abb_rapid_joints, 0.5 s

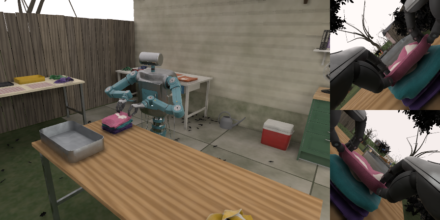R joints 58 42 -81 138 -14 -78 76, 470 -73 907, 53 16 -83, 79 24 56, 4, tips 16 39 123, 22 58 125, 5 59 125. L joints 57 40 -79 138 -14 -79 74, 470 64 908, 54 -16 -83, -79 24 -56, 3, tips 16 -40 122, 21 -58 124, 4 -58 124. Torso joints 245. Base. Camera 1658 1286 1576, -76 -55 -34, -59 80 2
T_ROB_R: MoveAbsJ [58.3,42.2,-80.8,138.3,-13.6,-77.8,75.9], vmax, fine, tool0;
T_ROB_R: g_MoveTo 4.5;
T_ROB_R: Set_thumb [16.2,39.1,123.2];
T_ROB_R: Set_index [21.7,58.4,124.7];
T_ROB_R: Set_middle [4.7,58.7,124.7];
T_ROB_L: MoveAbsJ [56.6,39.8,-79.1,137.8,-14.1,-78.9,74.0], vmax, fine, tool0;
T_ROB_L: g_MoveTo 3.0;
T_ROB_L: Set_thumb [16.0,-40.2,122.5];
T_ROB_L: Set_index [20.6,-58.4,124.4];
T_ROB_L: Set_middle [3.8,-58.1,124.5];
Set_torso [245.2];
Set_base [0.0,0.0,0.0];

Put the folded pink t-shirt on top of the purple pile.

T_ROB_R: MoveAbsJ [57.0,42.2,-81.3,136.6,-15.5,-76.0,76.6], vmax, fine, tool0;
T_ROB_R: g_MoveTo 0.0;
T_ROB_R: Set_thumb [16.1,48.0,120.2];
T_ROB_R: Set_index [21.1,51.1,122.0];
T_ROB_R: Set_middle [4.8,55.4,123.3];
T_ROB_L: MoveAbsJ [55.2,40.1,-79.6,136.0,-15.9,-76.8,74.8], vmax, fine, tool0;
T_ROB_L: g_MoveTo 0.0;
T_ROB_L: Set_thumb [16.1,-46.8,120.2];
T_ROB_L: Set_index [20.3,-52.6,122.4];
T_ROB_L: Set_middle [3.9,-55.5,123.4];
Set_base [0.0,0.1,0.0];
